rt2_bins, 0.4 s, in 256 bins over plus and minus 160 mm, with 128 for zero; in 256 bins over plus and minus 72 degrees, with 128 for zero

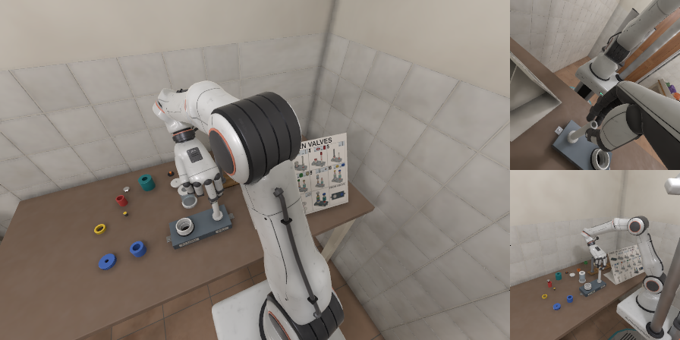R 474 85 187, 0 -1 -100, -99 -13 0, 13, tips 21 48 176, 34 82 178, 9 84 179, -14 61 80, -31 59 72. Base. Camera 16 125 738, 64 -28 -71, -40 -92 0

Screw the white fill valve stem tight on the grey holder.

0 128 128 128 128 129 191 217 129 124 128 128 131 128 128 131 128 128 128 128 128 128 128 128 128 128
